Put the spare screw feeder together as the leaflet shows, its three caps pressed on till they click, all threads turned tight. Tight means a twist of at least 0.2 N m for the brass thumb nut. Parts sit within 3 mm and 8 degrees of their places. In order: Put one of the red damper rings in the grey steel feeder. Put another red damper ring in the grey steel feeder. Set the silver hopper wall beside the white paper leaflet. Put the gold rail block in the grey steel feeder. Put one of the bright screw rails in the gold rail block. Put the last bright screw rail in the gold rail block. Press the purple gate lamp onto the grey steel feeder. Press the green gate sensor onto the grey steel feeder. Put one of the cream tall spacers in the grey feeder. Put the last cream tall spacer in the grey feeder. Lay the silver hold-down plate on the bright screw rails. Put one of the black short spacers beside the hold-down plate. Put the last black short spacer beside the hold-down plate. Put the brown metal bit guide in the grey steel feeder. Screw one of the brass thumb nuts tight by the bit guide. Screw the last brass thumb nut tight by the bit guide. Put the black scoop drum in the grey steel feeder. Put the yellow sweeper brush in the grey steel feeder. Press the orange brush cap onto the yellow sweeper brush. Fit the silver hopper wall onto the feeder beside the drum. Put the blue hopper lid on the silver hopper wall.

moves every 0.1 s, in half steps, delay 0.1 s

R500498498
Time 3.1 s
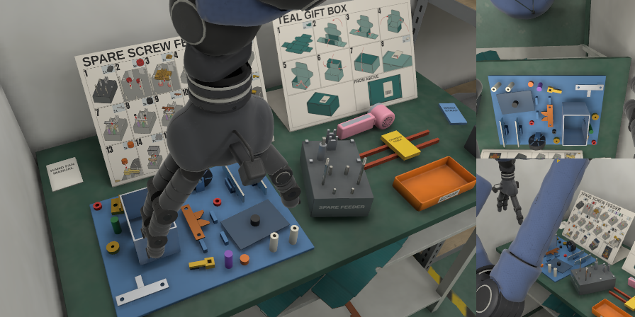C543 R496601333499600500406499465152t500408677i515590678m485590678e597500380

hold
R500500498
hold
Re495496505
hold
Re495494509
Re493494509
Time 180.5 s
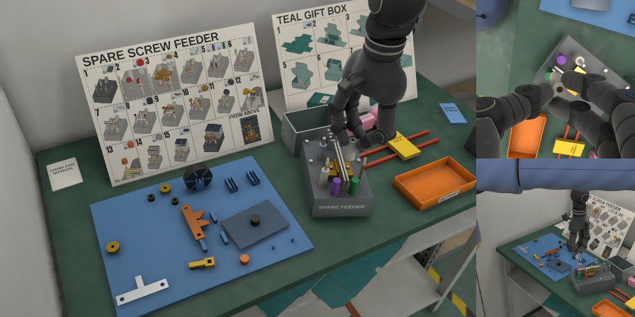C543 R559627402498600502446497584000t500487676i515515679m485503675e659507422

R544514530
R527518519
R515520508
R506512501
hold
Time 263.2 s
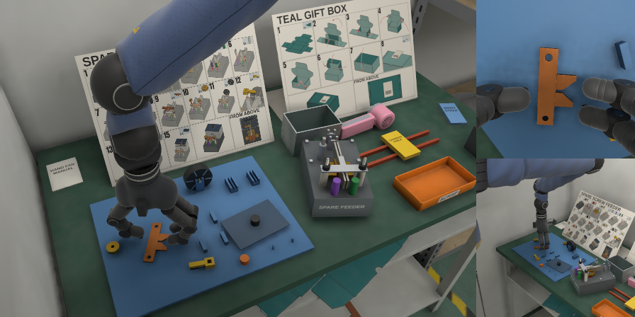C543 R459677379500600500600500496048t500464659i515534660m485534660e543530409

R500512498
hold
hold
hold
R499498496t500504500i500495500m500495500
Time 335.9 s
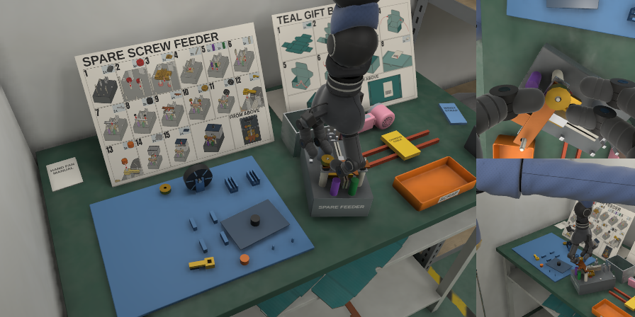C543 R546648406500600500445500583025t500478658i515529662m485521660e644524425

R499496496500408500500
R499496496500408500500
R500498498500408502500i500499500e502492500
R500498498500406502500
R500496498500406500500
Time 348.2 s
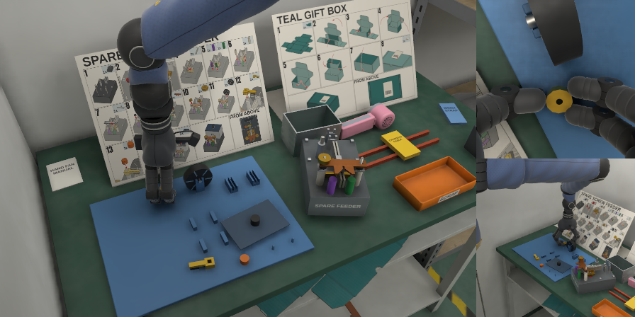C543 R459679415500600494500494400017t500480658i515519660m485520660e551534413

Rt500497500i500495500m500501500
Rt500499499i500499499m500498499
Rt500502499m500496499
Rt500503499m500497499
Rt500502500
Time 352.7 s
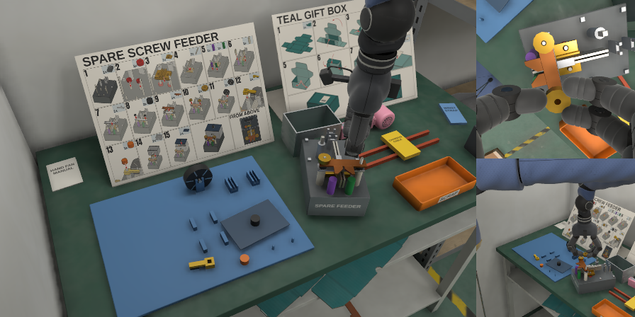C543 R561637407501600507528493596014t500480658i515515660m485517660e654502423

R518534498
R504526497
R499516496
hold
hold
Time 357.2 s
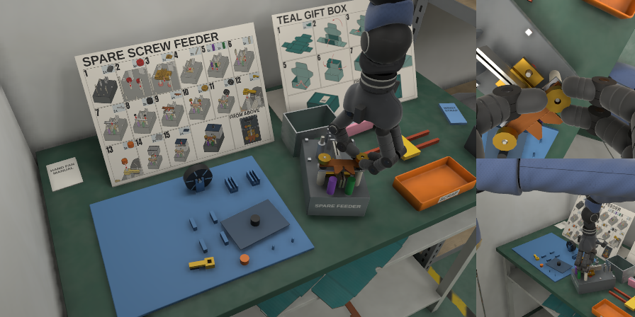C543 R563648408503600497554496416013t500481658i515515660m485516659e655514423

R499498494500596500500
R499498494500598500500
R499498494500598500500e519510491
R497498494500594500500
R497498494500594500500m500495498
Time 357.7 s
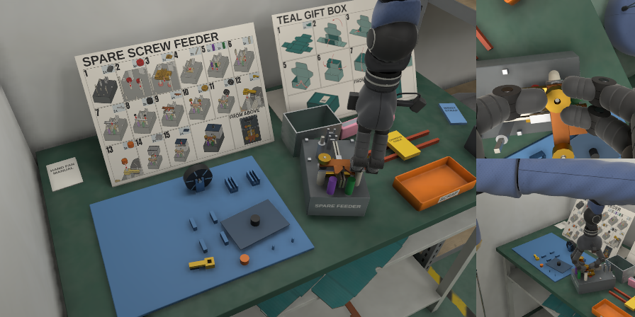C543 R563649408499600495465495407013t500480658i515515660m485516659e660516421

R497498494500594500500e517504494
R495498495500592500500
R495498495500592500500
R495498495500594500500
R495498495500594500500e510502497
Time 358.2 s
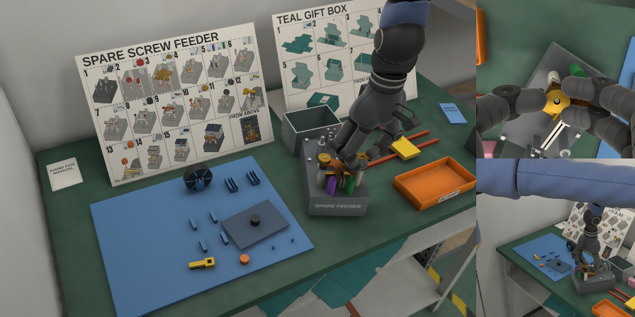C543 R563648407496600497405495470013t500480658i515515660m485516659e664518419

R496500497500592500500
R496498497502590500500
R496498497502590500500
R496500497500590502500e500502498
R496498497500590502500
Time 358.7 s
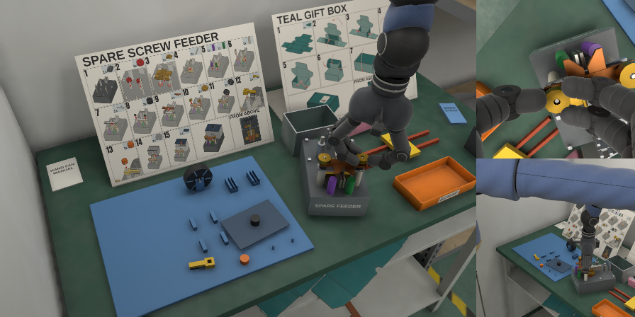C543 R563649407495600502416495555013t500480658i515515660m485516659e665519419

R496498497500590500500
R496500497500588500500
R498500498502564500500
R498498498502528500500
hold
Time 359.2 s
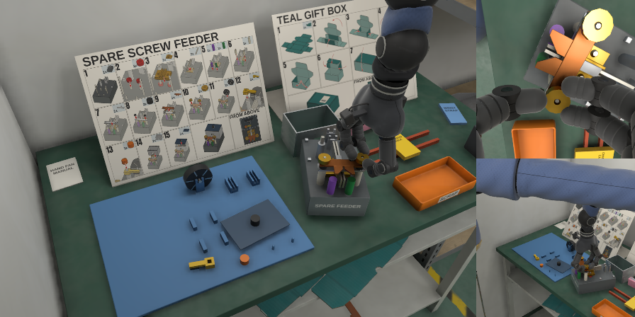C543 R563649407497600505466494594013t500480658i515515660m485516659e663520419

R498498498500500500500
Rt500506497
Rt500503499i500499500m500498499
Rt500499500i500501500m500500501
Rt500498500i500502500m500502500
Rt500497500i500503500m500503500
Ri500503500
Rm500502500
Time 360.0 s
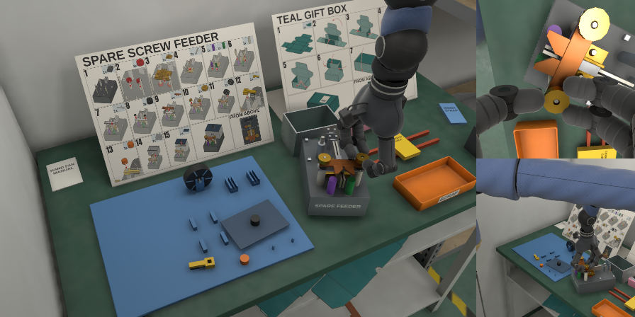C543 R563649407497600505466494594018t500477658i515517660m485518660e663520419

R499498496t500499500
hold
R500494498498500498500t500501500i500502500m500501500
R500490498491498495500
R500490498491474493500i500502500e487492506
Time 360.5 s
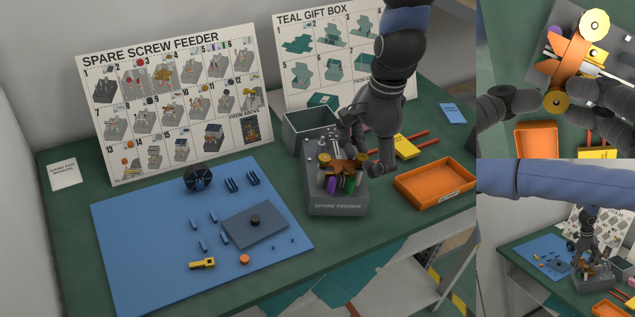C543 R563648407498600502466498594021t500477658i515520660m485520660e662520420

R498494498496436497500e493488505
R498496498500414500500
R502498498502408500500
R502496498500408502500
R500496498500408502500t500501500e502490500
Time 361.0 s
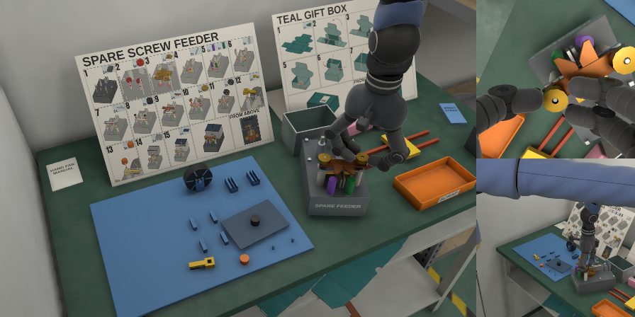C543 R563648407499600500410500544022t500477659i515521660m485520660e661519420

R500498498500406500500
R498498498500406500500t500501500
R498498498500408500500
R500496498500408502500e500496498
R500496498500406502500
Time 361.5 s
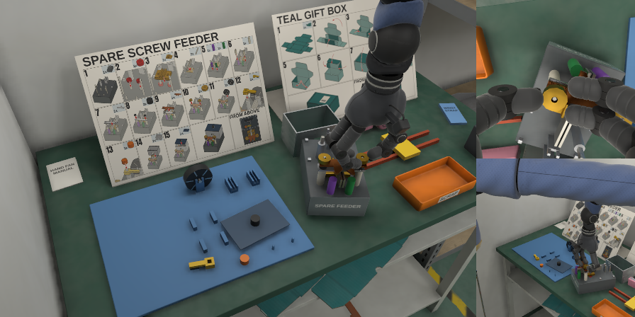C543 R563648407500600499410499456022t500477659i515521660m485520660e660517421

R498498498502408502500t500502500
R497498496502408500500e496496503
R499496496500406500500
R499496496500406500500t500502499e500490502
R499496496500408502500
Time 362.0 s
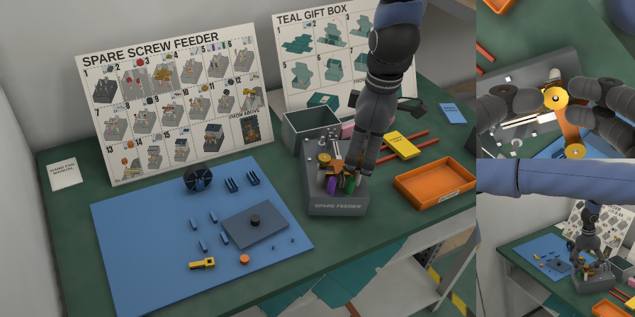C543 R563648407500600500479500402021t500477659i515521660m485520660e659515421

R497496494500408502500
R499498494500408500500e498492502
R499498496502408500500
R499498496502406500500
R501498496500406500500
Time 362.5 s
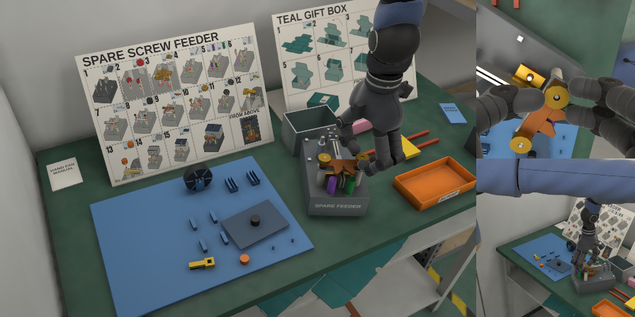C543 R563648407500600500563500422020t500478658i515521660m485520660e658514422

R501496496500408502500e500492498
R500496498500408502500
R499498496500406500500t500500499
R499498496500406500500
R500496498500408502500e502490500
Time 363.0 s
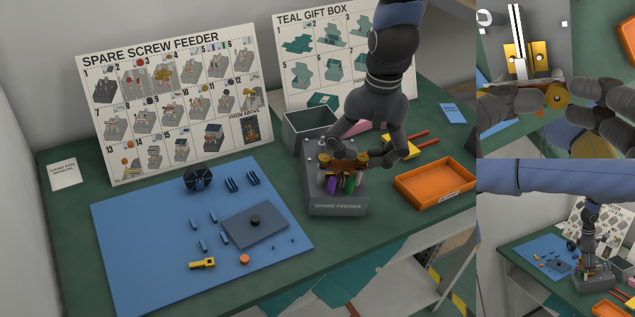C543 R563648407500600500600500502020t500478658i515521660m485520660e657512422

R500496498500408502500
R502496498500408502500t500499501
R502498498500408502500
R500498498502408500500e498494502
R499498496502408500500
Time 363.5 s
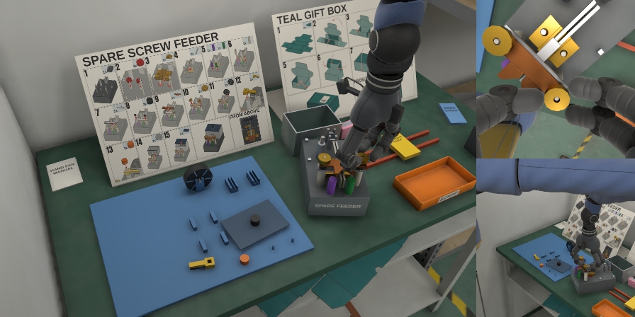C543 R563648407500600500561500579021t500477658i515521660m485520660e656510422

R499496496500406500500e498490502
R501498496500424502500
R500496498500464502500
R502496498500492500500
hold
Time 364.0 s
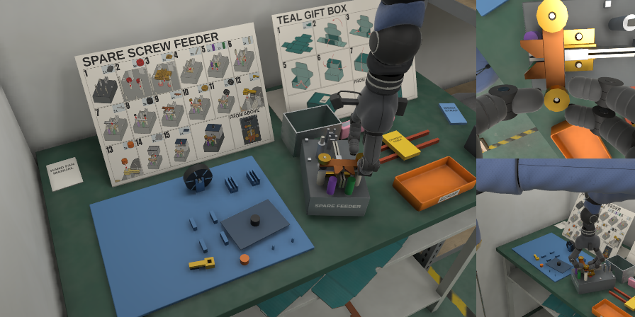C543 R563648407499600500513500599021t500477659i515521660m485520660e656509423

hold
Ri500495500m500495500
hold
Ri500495500m500495500
Ri500495500m500501500
Rt500502499i500499499m500499499
Rt500506498i500497498m500496498
Rt500506497m500495497
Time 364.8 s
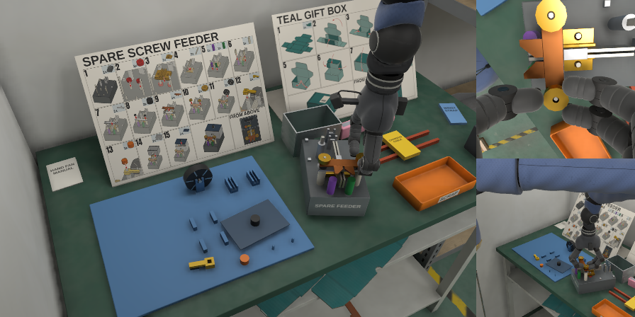C543 R563648407499600500513500599015t500479658i515516660m485517660e656509423

Rt500506497i500496497m500494497
Rt500506497i500495497
Rt500507497m500493497
Ri500495498
hold
R500496498500518500500
R500496498500556500500
R500496498500584498500e502504500
R500496498500594498500i500495497m500492497
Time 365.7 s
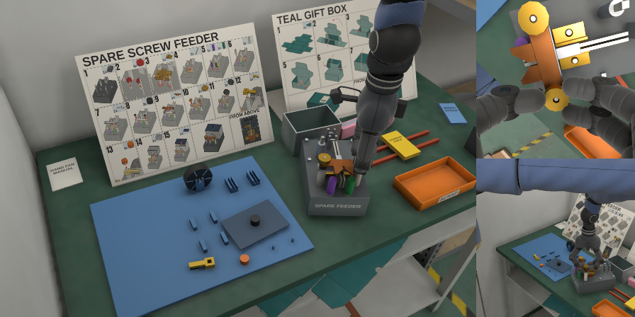C543 R563648407500600500549500587015t500479658i515515660m485517660e656509423

R500496498500594500500t500508496i500493497m500491496
R499496496500594500500t500509495i500493496m500490495e510506497
R499498496500594498500
R499498496500594498500t500510496i500492496
R499496496502594500500m500489495e510508497
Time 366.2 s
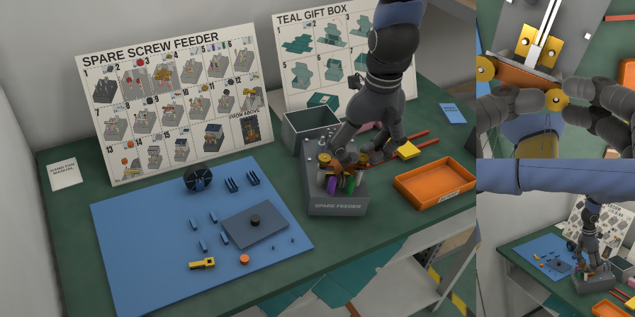C543 R563648407500600499599500515014t500479658i515515660m485517661e657512422

R499496496502594500500
R497498494500594500500
R497498494500594500500e502508498
R497498494500592500500
R497498494500592500500
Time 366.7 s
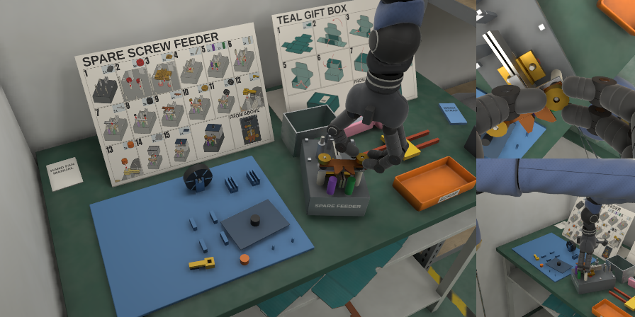C543 R563648408500600500573500431014t500480658i515515660m485517661e658513422

R497498494500594498500e506508499
R497498494500594498500
R495498495500594500500e502506498
R495498495500594500500
R495498495500592498500
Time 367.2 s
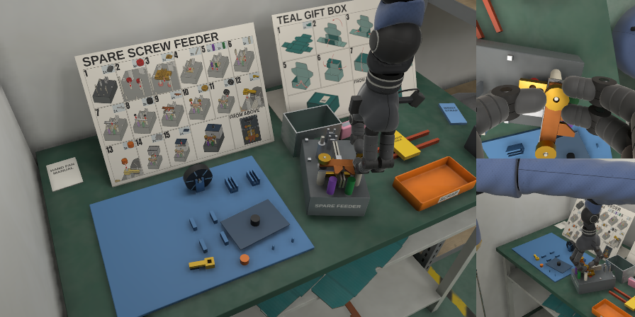C543 R563648407499600500490500400014t500479658i515515660m485517661e659515421

R496498497500592498500e500504500
R496498497502594500500
R496498497502594500500
R496498497500594500500e500506498
R496498497500594498500
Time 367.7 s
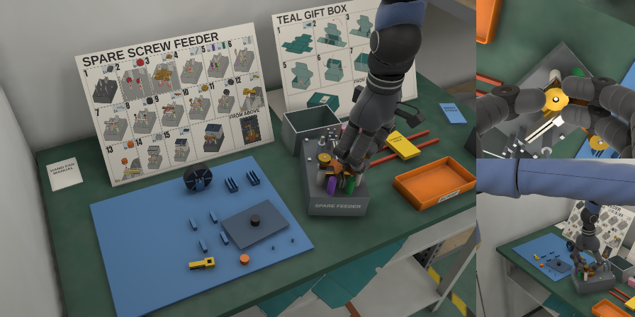C543 R563648407500600500416500446014t500479659i515515660m485516661e660516421

R496498499500594498500
R496498499500594500500
R496498499500594500500e506506497
R496498499500592500500
R496498499500592500500
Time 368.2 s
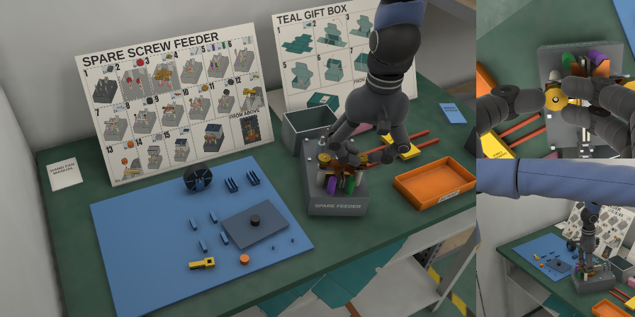C543 R563648407500600500406500533014t500479659i515514660m485516661e660518420

R498498498500594498500e502502500
R498498498500594498500
R498498498500594500500
R498498498500582500500
R498498498500546500500
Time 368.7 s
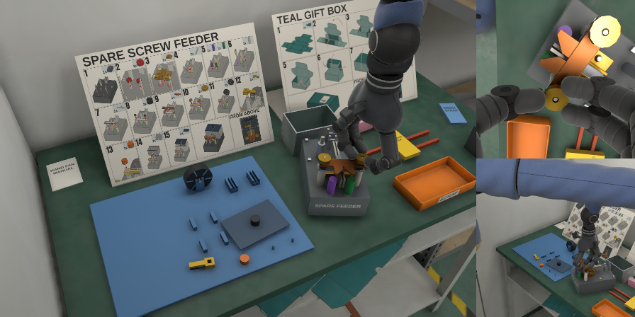C543 R563648407500600500465500594014t500479659i515514660m485517661e661520420

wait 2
Rt500509496i500494497m500490494
Rt500504499i500497499m500495498
Rt500499500i500501500m500501500
Rt500498500i500502500m500502500
Rt500497500i500503500m500503500
Ri500503500m500503500
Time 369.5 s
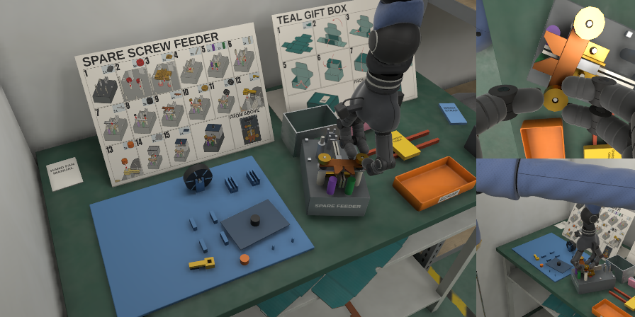C543 R563648407499600500470500596019t500476659i515516660m485518661e661520420

Rt500498500
hold
R501498496i500501500m500501500
R501498496500472500500t500501500i500503500m500502500e498494500
R500498498500432500500t500503500m500501500
R498496498500412500500m500500499
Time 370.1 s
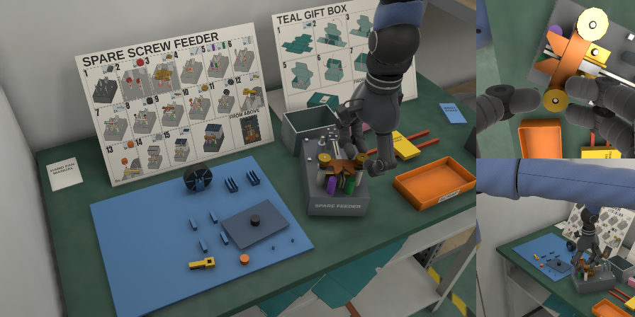C543 R563648407500600500455500589023t500475659i515519660m485521661e660519420

R499496496500408500500e500492502
R500496498500406502500
R500498498500406502500
R500498498500406502500t500502499e500492500
R500496498500406500500
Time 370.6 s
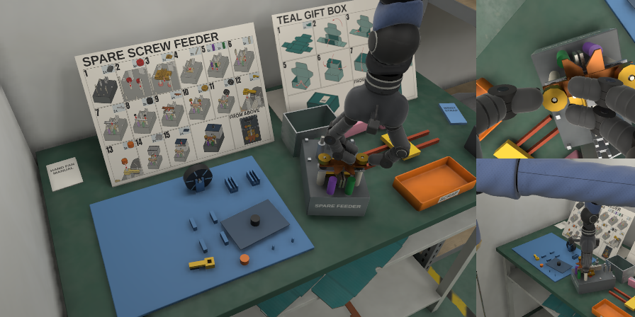C543 R563648407500600500402500520022t500476659i515521661m485521660e660518421

R498496498500408500500
R498498498500408502500t500502499
R500498498500406502500e502492500
R499496496502406500500
R497496496502406500500
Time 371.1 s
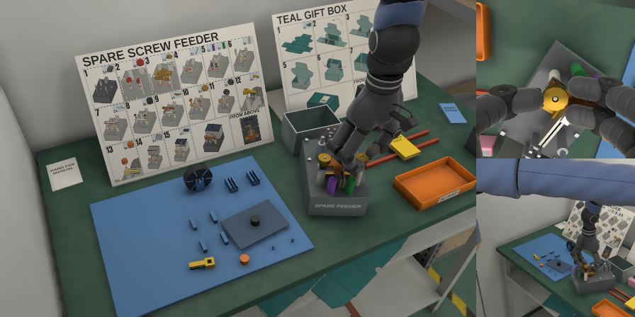C543 R563648407500600500424500435021t500477659i515521661m485521660e659516421

R497498496500406500500
R497498496500406502500e502492500
R499496496500406502500
R499496496500406500500
R501498496500408500500
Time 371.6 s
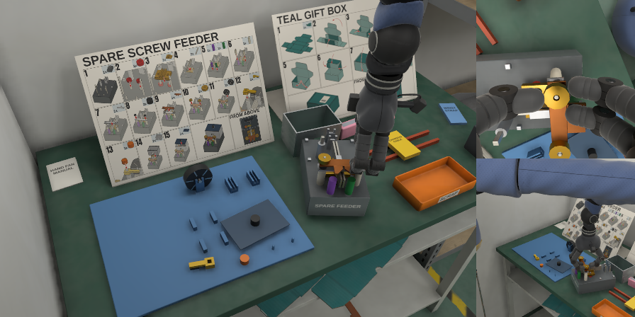C543 R563648407499600500504500400021t500478658i515521661m485521660e658515421

R499498496500408500500e500492502
R499496496500406500500
R499496496500406500500
R501498496500406502500e502496498
R502498498500406502500
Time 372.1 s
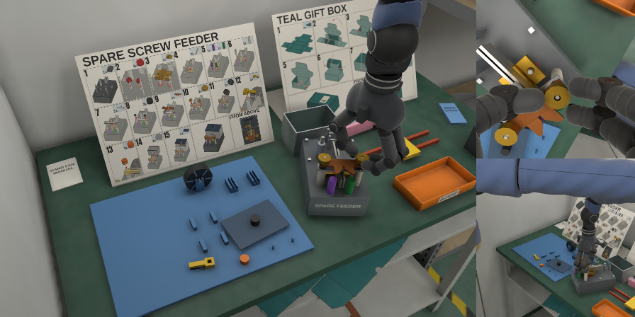C543 R563648407500600500581500442020t500478658i515521661m485521660e657513422

R500496498500408502500
R499498496500408500500t500499500e498494502
R499498496500406500500
R500496498500406502500
R502496498500406502500e506490499
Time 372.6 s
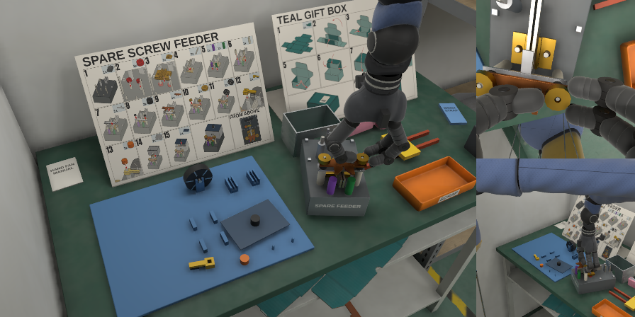C543 R563648407500600499596500528021t500477658i515521661m485521660e657512422

R502496498500406502500
R500496498500408502500
R499498496500408500500e498494502
R499498496502406500500
R498496498502428502500
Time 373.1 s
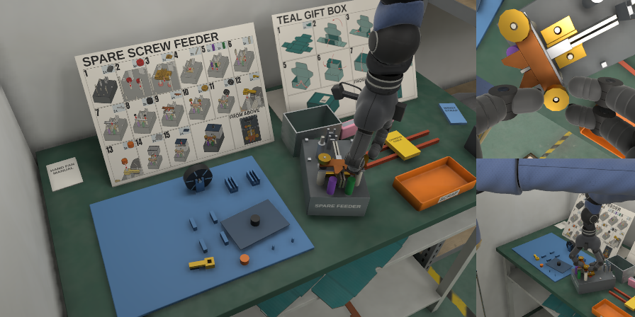C543 R563648407500600500537500593021t500477658i515521661m485521660e655509423

R500496498500466500500
hold
R501498496
Rt500501501
hold
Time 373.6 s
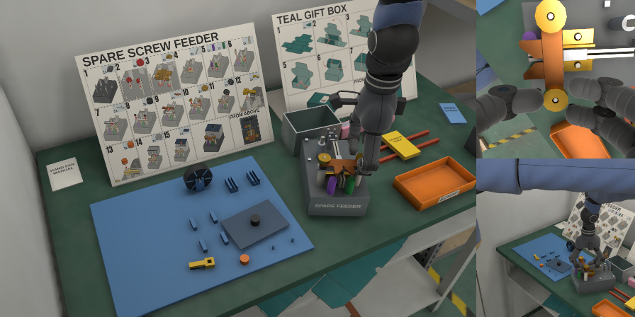C543 R563648407500600500513500599021t500477658i515521661m485521660e655509423

Ri500495500m500496500
Rt500500499m500495500
Ri500494500m500495500
Ri500494500m500499500
Ri500498499
Rt500504499i500498498m500497498
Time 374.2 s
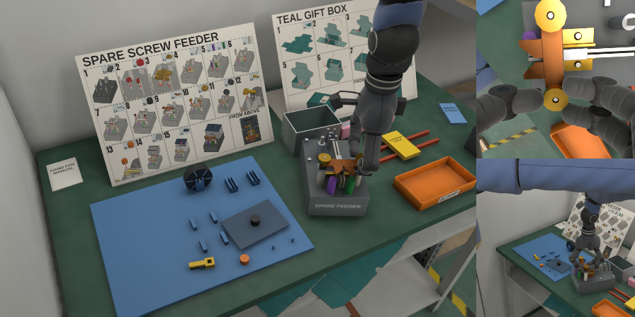C543 R563648407500600500514500599016t500477658i515515660m485517660e655509423

Rt500506497i500496497m500495497
Rt500507497i500495497m500494497
hold
Rt500506498i500494497m500493497
Rt500506498
hold
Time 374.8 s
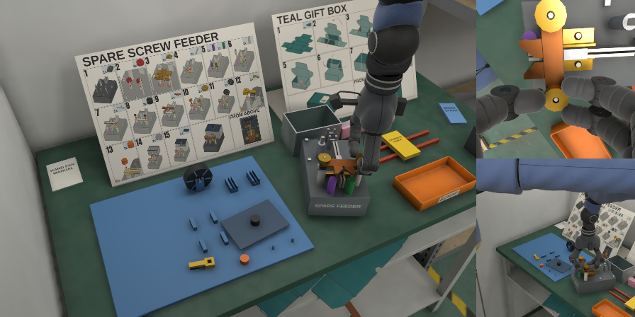C543 R563648407500600500514500599014t500479658i515515660m485517660e655509423

R500496498500506500500
R500496498500540500500e508500499
R499498496500578500500
R499498496500592500500t500507497i500494497m500493497
R500496498500594500500t500508497i500493497m500492497e508504497
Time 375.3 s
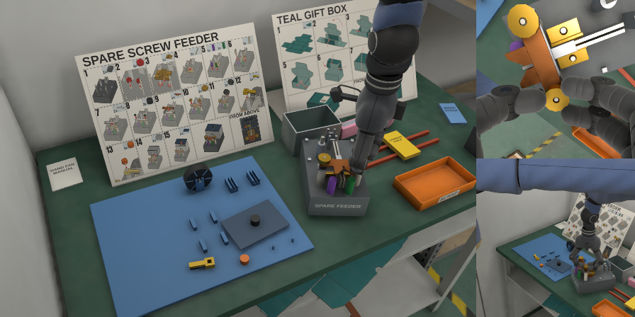C543 R563648407500600499559501581013t500480658i515514660m485517660e656510422

R500496498502594500500t500508496i500492496m500491496
R499496496502594500500
R499498496500594500500
R499498496500592498500e504506499
R499498496500592498500
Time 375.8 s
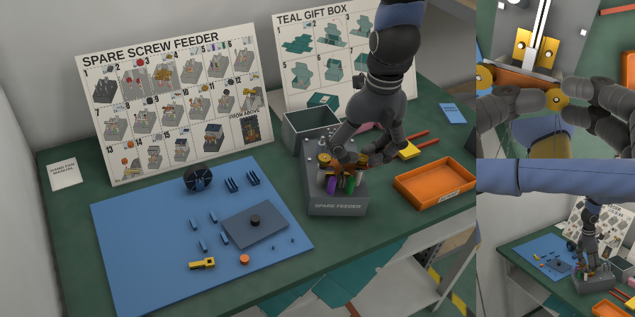C543 R563648407500600500600500504013t500480658i515514660m485516660e657512422

R497498496500594500500
R499498496500594500500e506504497
R499498496500594498500
R497498496500594498500
R497498494502594498500
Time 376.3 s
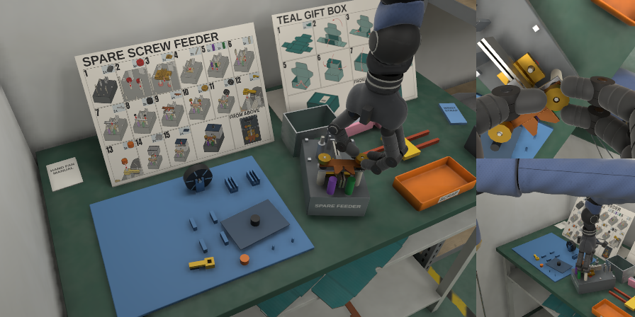C543 R563648407499600499564500423013t500480658i515514660m485516660e658514421

R499498494502592498500e504506499
R497498494500592500500
R497498494500594500500
R497496496500594498500e504506499
R497498496500594498500
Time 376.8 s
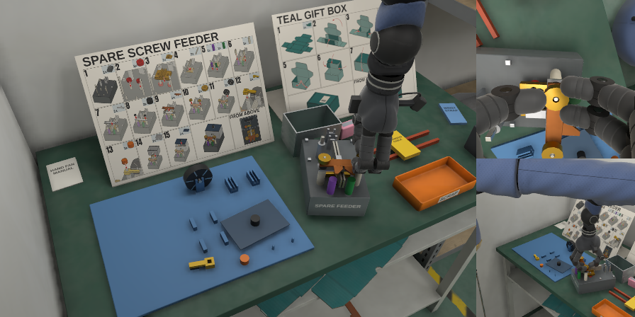C543 R563648407499600500479500402012t500480658i515514660m485515660e659516421

R497498496500594498500
R497498496500592498500e502504500
R497498496500594500500
R497498496500594500500
R497498496498592498500e502502500
